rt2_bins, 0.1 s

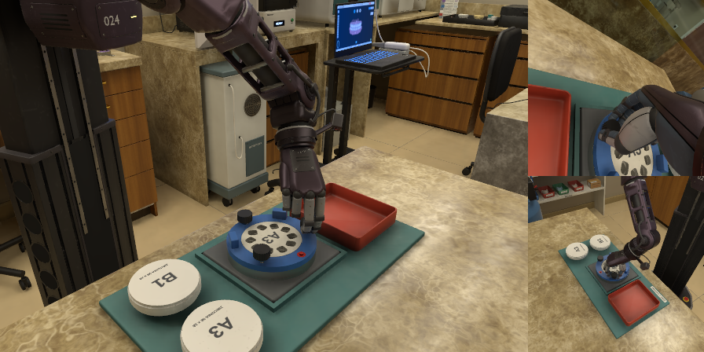R 550 -139 67, 0 1 -100, 52 -85 -1, 14, tips 19 26 104, 17 54 105, 3 51 104, -8 33 50, -18 33 45. Base. Camera 699 -678 427, -34 82 -45, 92 39 0

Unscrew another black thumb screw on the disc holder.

0 128 129 128 128 128 167 255 126 125 130 128 130 129 128 129 129 128 128 128 128 128 128 128 128 128
